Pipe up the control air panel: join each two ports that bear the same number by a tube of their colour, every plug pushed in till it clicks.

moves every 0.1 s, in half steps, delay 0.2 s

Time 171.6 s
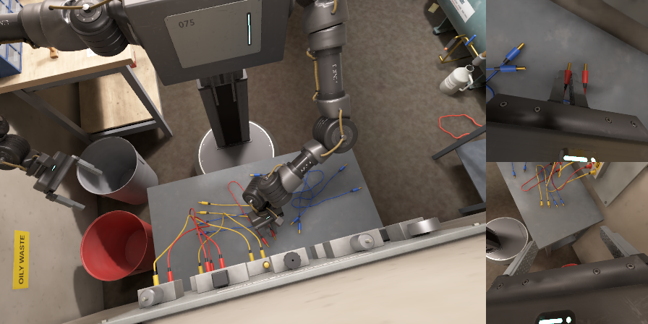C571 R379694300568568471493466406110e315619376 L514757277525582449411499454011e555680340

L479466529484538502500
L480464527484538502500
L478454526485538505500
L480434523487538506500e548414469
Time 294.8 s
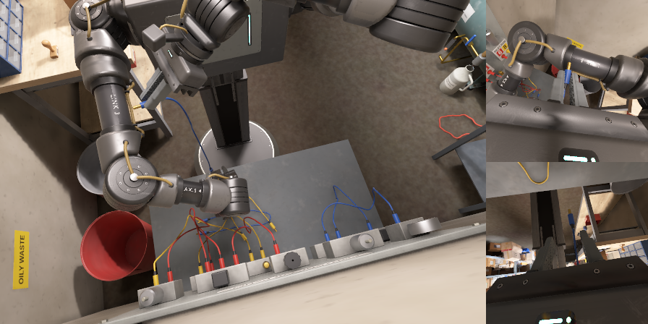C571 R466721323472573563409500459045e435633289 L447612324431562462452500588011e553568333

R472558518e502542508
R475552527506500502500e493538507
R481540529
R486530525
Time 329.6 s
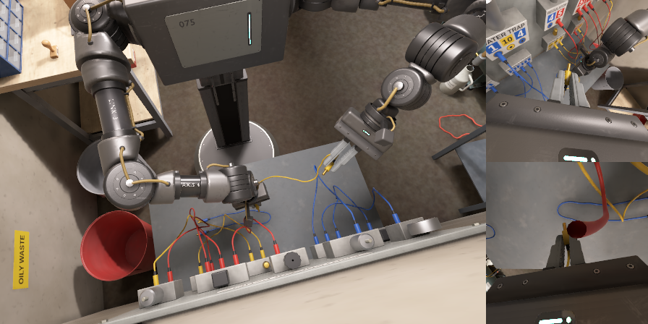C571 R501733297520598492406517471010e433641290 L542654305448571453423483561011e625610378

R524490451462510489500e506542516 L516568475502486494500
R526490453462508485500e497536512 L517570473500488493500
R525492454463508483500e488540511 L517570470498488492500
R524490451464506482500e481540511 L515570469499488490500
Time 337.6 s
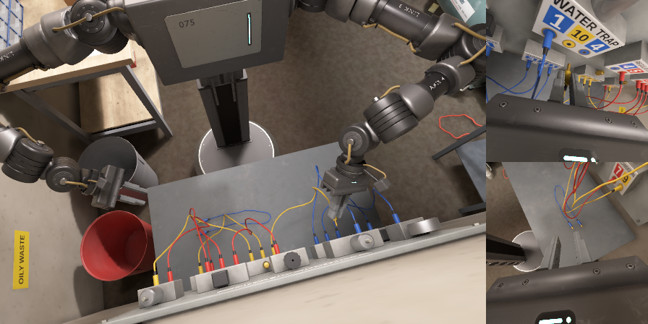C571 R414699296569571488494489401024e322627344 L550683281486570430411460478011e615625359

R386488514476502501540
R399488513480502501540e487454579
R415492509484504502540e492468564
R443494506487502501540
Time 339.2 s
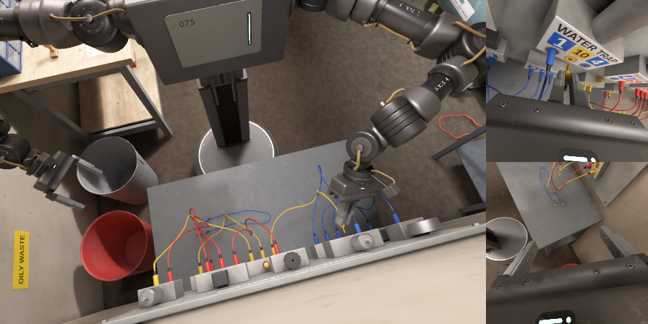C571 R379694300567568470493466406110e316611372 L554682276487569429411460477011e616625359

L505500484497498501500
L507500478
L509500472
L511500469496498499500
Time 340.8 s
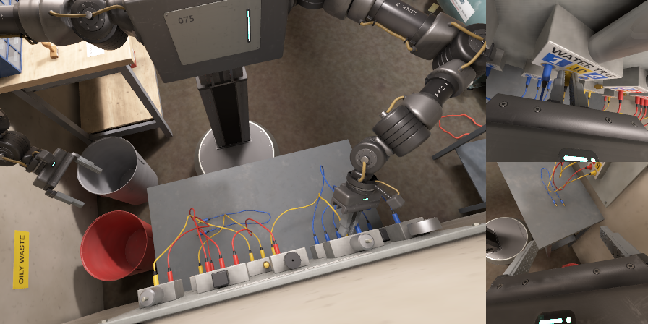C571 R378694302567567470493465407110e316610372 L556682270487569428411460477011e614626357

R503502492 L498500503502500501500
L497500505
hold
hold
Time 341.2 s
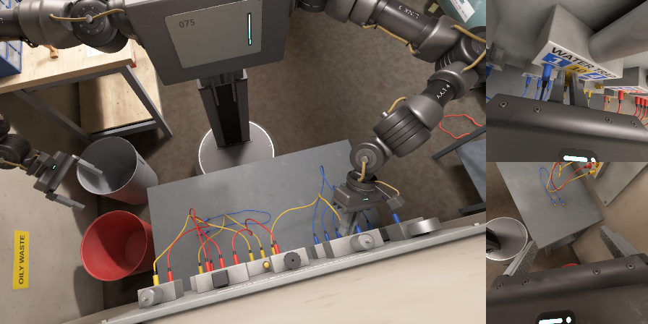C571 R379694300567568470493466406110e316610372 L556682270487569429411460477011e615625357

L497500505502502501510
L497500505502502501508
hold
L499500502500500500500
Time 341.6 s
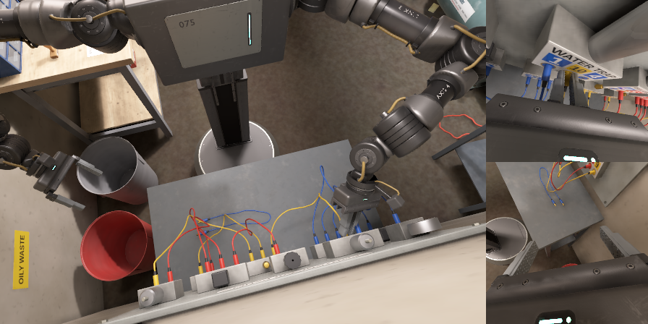C571 R379694300567568470493466406110e316611372 L556682270488569428411460477011e615625357

L501498503
L501482520
L497470538501504498500
L464482548501514491500
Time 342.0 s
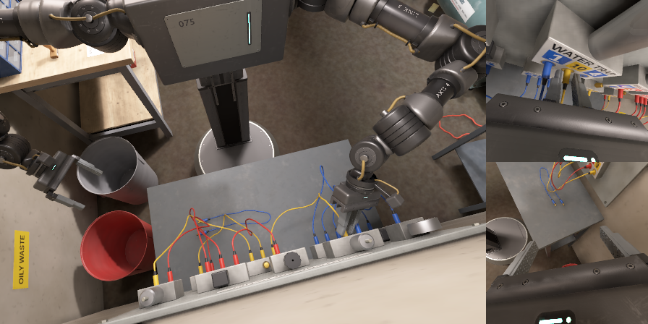C571 R379694300567568470493466406110e316611372 L555682271487569429411460477019e615625358

L426510547503526485508
L399532537503534481500e462500444
L392544530501538479500
L393554528499542480500
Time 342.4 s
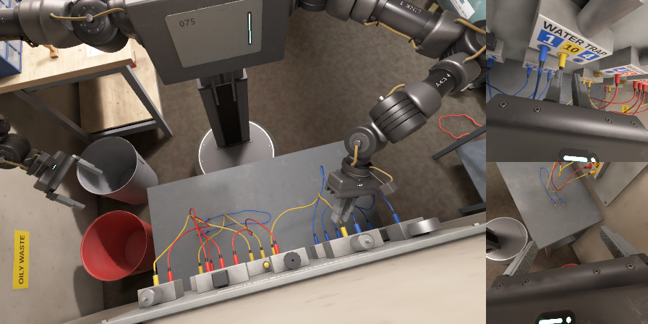C571 R379694301567568470493466406110e316611372 L549679279484570430408464485020e615623357

L397560533498544482500
L404564538495548485500
L408566538493550488500
L412572540492552490500e479576499
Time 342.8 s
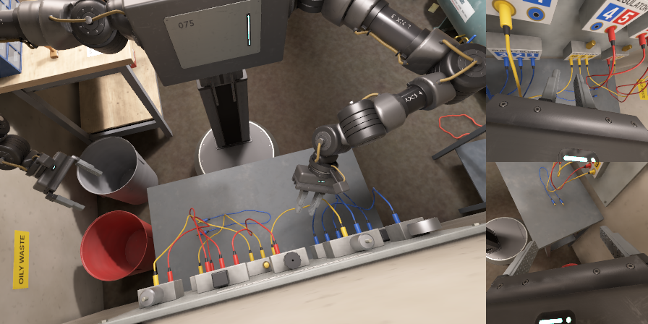C571 R379695300567568470493466406110e316611372 L531687284477572435403475507027e606628347

L410574539491552492500e477580502
L412576536490552493500e476576504
L412578533490550493500e468578501
L412580526490546493500e458574494
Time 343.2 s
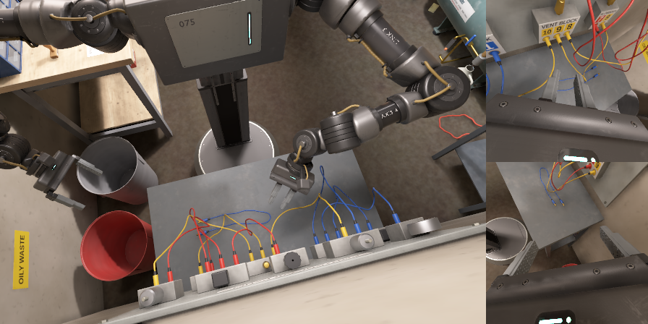C571 R379694300567568470493466406110e316611372 L512702293461572443411486543027e601642345

L413580520492542495500e448568488
L412582510494536494500e438562479
L414580504496530495500e429554473
R500500500 L415580495499524494500
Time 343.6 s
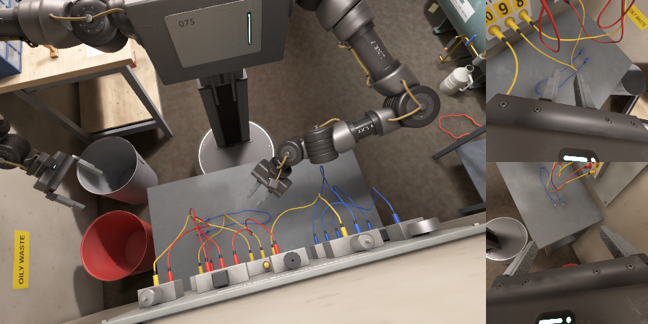C571 R379694300567568470493466406110e316610372 L497715298449571451425492566027e594656344

L415580488500520493500
L417578482501514491500
L419578478501510491500
L422576478501508491500e397532478
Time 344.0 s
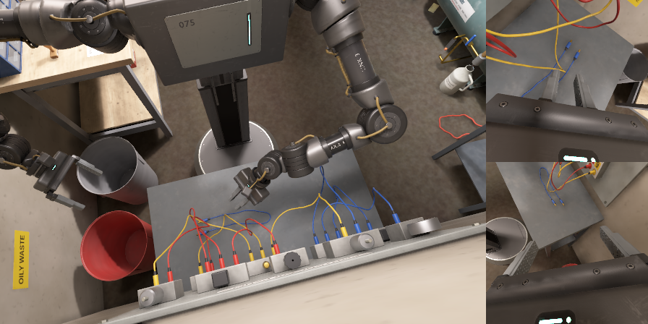C571 R379694300567568470493466406110e316611372 L478733298443572461441496580027e578666339

L429572478500508493500e401526483
L441558481499506494500
L457548486501504496500
L475526491
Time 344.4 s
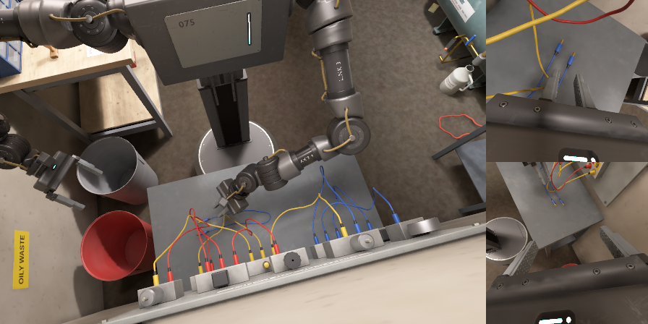C571 R379694300567568470493466406110e316611372 L465746294444575465445499584027e559672335

hold
hold
hold
hold
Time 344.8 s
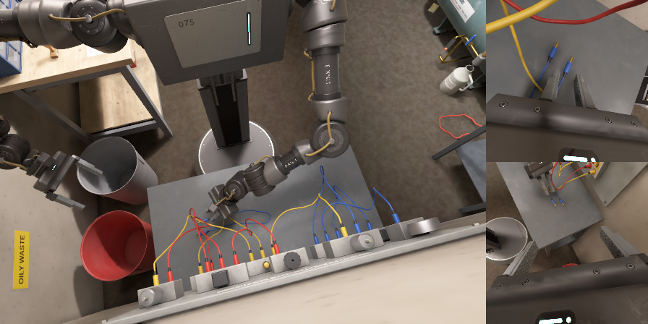C571 R379695300567568470493466406110e316611372 L457754291445577467448500585027e550675334

L490518493
L477534488500502500500
L471544486
L474536485
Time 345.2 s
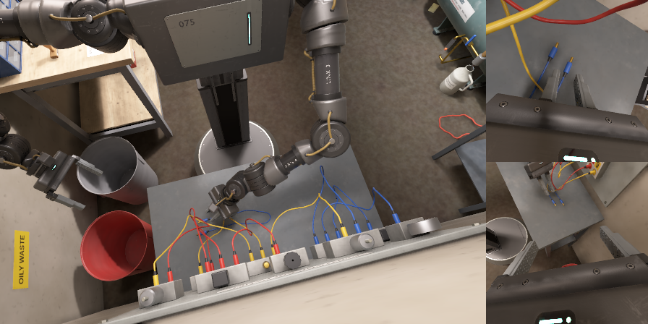C571 R379694300567568470493466406110e316611372 L457754291445577466447500585027e549675334

L483526489
L491514492498500499474
L497506498
L500502500500500500500
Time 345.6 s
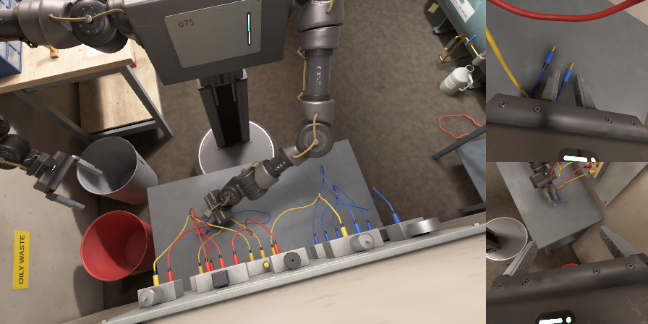C571 R379695300567568470493466406110e316611372 L451762288445577467448500586027e540678336

hold
hold
hold
L501496503
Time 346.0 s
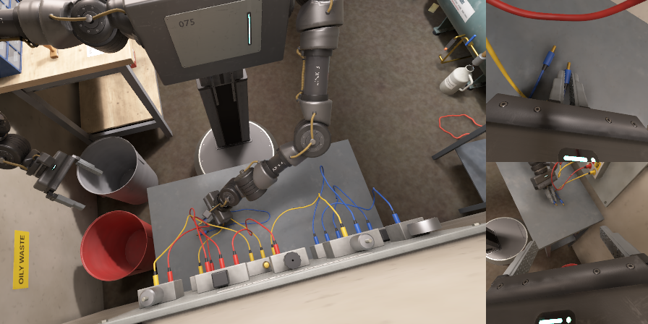C571 R379694300567568470493466406110e316611372 L451763288445577467448500586011e539679336

L502470508
L504442517499504502500e541472481
L518416531497514505500e574460479
L531408544496522509500e594456484
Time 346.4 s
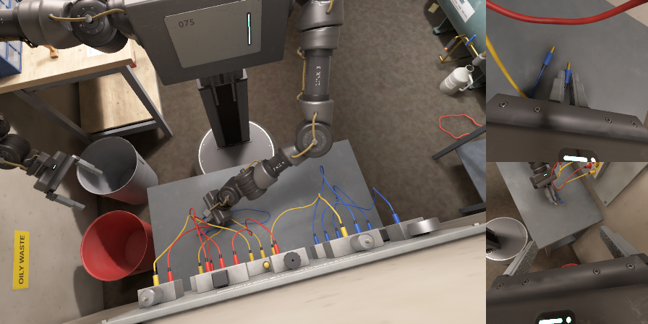C571 R379694300567568470493466406110e316611372 L451760289445577467448500586011e540678336

L533394545497522512500e596452488
L522384540497516512500e580446487
L511378534498510511500e560442484
R503502499501498498500 L505376529499506509500e547440483
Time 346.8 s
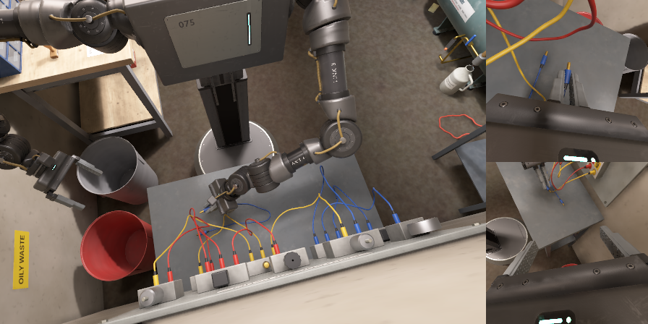C571 R379694300567568470493466406110e316611372 L456741296437573472459500591011e555670332

R525512497508492495500 L500372526502504508500e538438482
R554522494516484494500 L498376525502502508500e529436481
R582532491527480496500 L499374523500500507500e523430479
R595538490532484502460 L499374523500500507500e517424478
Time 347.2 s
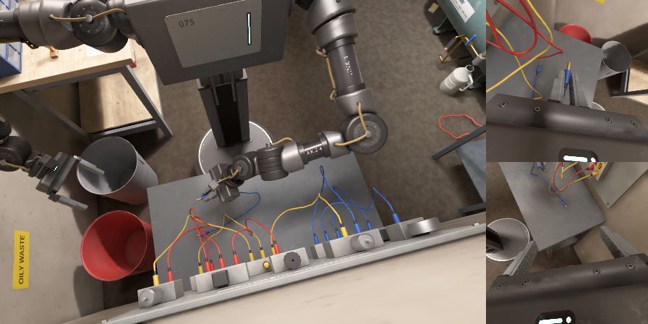C571 R380695300569567472494467406110e316612370 L457721302433569474462498592011e565659329

R583534497534500522460 L496374524501500506500e511418476
R556526505530516541460 L494374524501500506500e501412477
R526514512525528554460 L490374527499498504500e496408476
R509508515520532558465 L490376530498498503500e491396477
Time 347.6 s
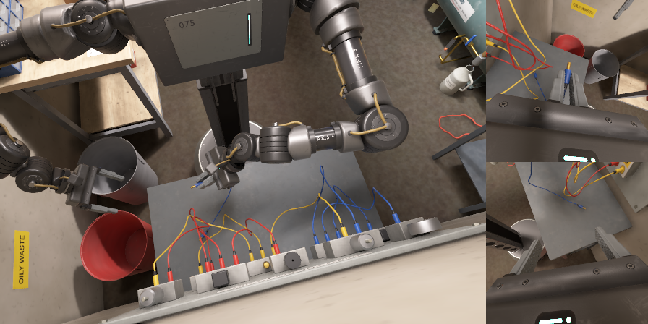C571 R398702299566575493502489401087e319622353 L457694307429566474462496592011e569645325

R504506517520534558500 L489378528498496503500e480390482
R507506514521534556500 L485378526498496503500e475380484
R519510515522536555500e592518359 L483378522498496503500
R534514517523536553500e622488341 L482378524497496501500
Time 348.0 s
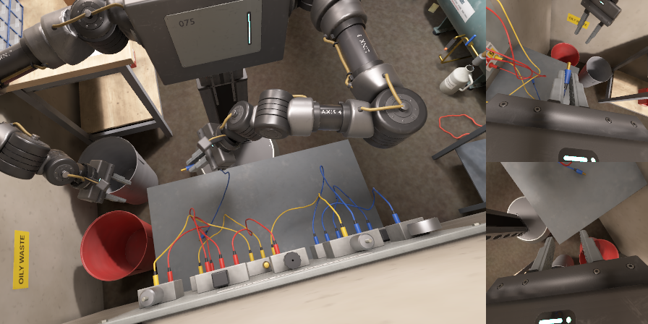C571 R400704302533594495482501402045e324627338 L455670312428564471460496592011e567626321

R551518521526538552500e657462332 L481378529497494501500
R563518524526538552500e683448342 L480376530497494501500
R577522528527540551500 L481380529497494501500
R590526530527540546500 L480380527497494501500
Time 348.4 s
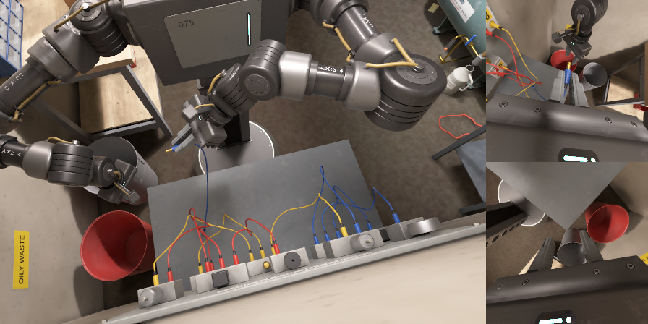C571 R406707304505600504461506408045e345626310 L452650316429563468457497590011e561601321

R600528529528540542500e710464422 L482382524497494501500
R605530530527540536500e706454448 L482388520497494501500
R605528525524538532500e683478471 L487404516498496499500
R610530529526538529500e659522491 L492424512
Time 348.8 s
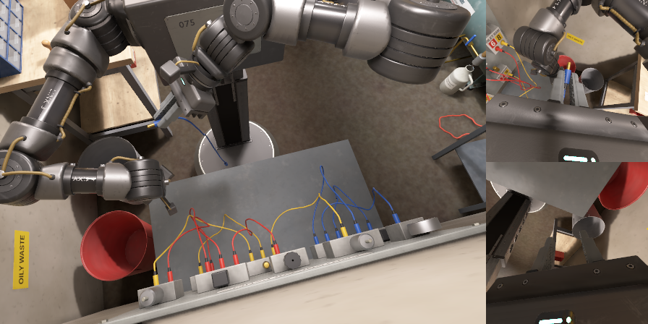C571 R422712310478594525437506422045e383622288 L448627321430562464454499589011e555578328

R610530529526536526500e644540503 L497458505
R611528527528534523500e634548513 L498482499
R606528528526530519500e620554521
R601524528523528515500e604552527
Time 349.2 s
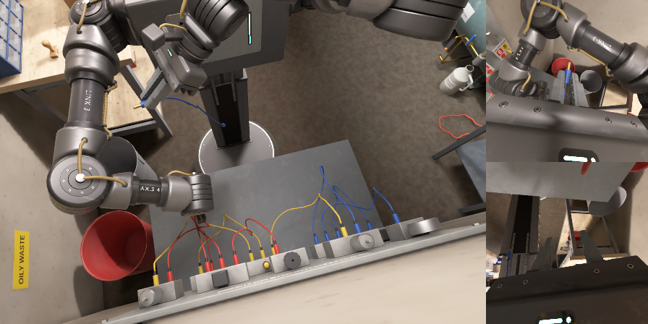C571 R445718315468581550417502444045e416621285 L447612324431562462452500588011e554566334

R584516526517520511500
R567510522510514507500
R538506515
hold
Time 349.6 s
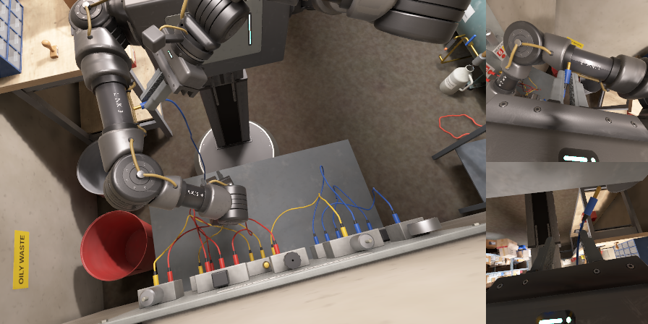C571 R463722320470569566409500458045e437631289 L447612323431562462452500588011e554566334

L497500501
R498500499
hold
hold
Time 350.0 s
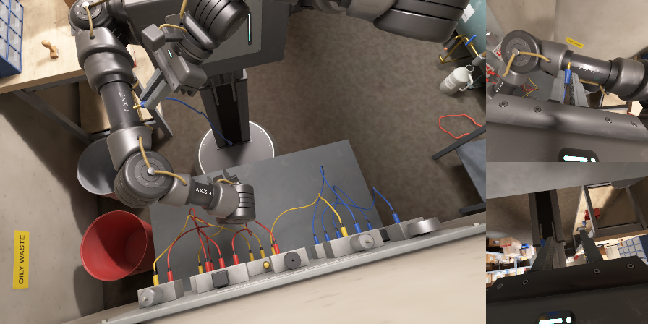C571 R467722321470568567408500460045e442633291 L447612324431562462452500588011e554566334

hold
hold
hold
hold
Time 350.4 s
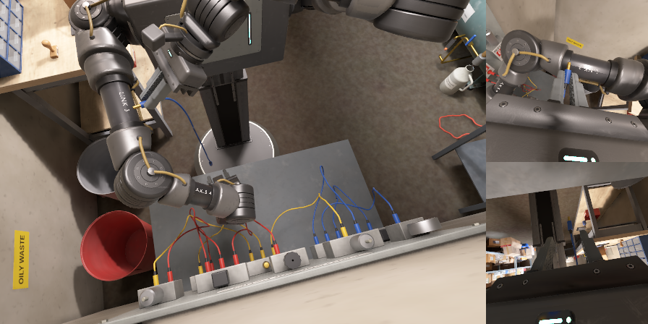C571 R467722321471568567408500460045e442633291 L447612324431562462452500588011e554566334

hold
hold
hold
hold
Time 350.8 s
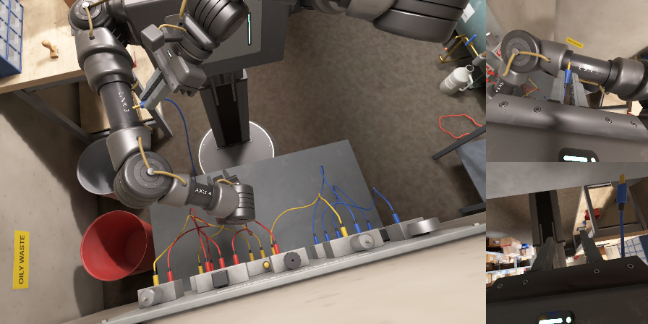C571 R466722321471568567408500460045e441633291 L447612324431562462452500588011e554566334

hold
hold
hold
hold
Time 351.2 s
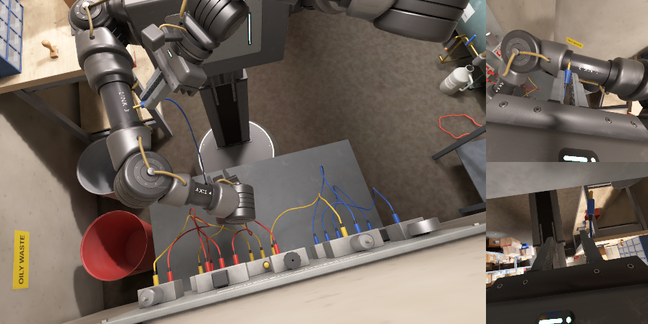C571 R467722321471568567408500460045e441633291 L447612324431562462452500588011e554566334

hold
hold
hold
hold
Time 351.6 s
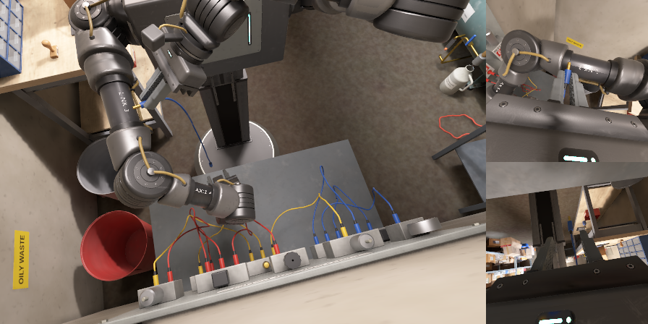C571 R466722321471568567408500460045e441633291 L447612324431562462452500588011e554566334

hold
hold
hold
hold
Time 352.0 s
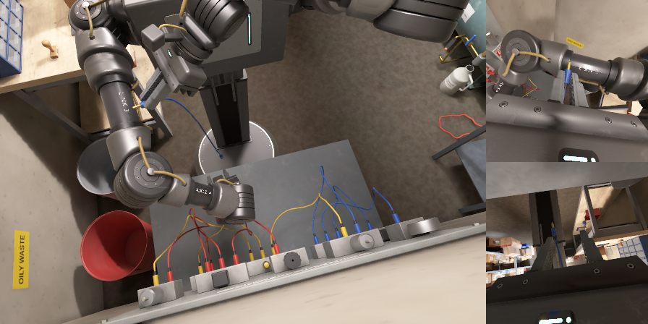C571 R466722321471568567408500460045e441633291 L447612324431562462452500588011e554566334

hold
hold
hold
hold
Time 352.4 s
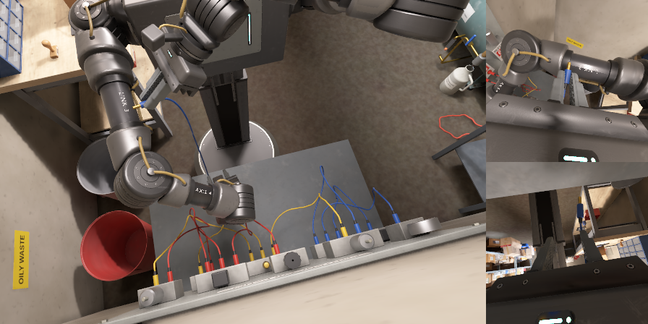C571 R467722321471568567408500460045e442633291 L447612324431562462452500588011e554566334

hold
hold
hold
hold
